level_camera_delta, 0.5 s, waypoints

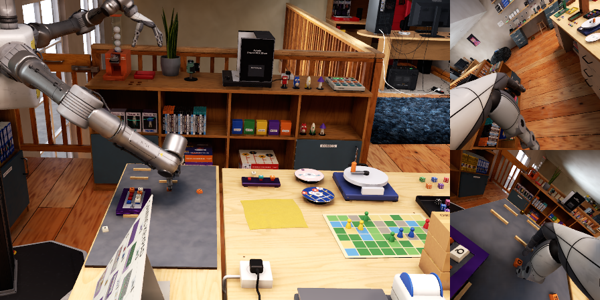R -177 767 1548, -1 100 7, -11 -7 99, 13, tips 15 31 134, 17 72 135, 7 47 80, -11 43 71. L -348 365 2176, 0 100 0, -93 0 -37, 104, tips 9 10 133, 25 -112 135, 6 -113 135, -11 -113 131. Base. Camera 804, 1 37 93, 100 -4 0

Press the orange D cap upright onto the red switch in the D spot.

R500511500500500500490t501507500i500492500m499500500r500500500 L500500500 B500500500
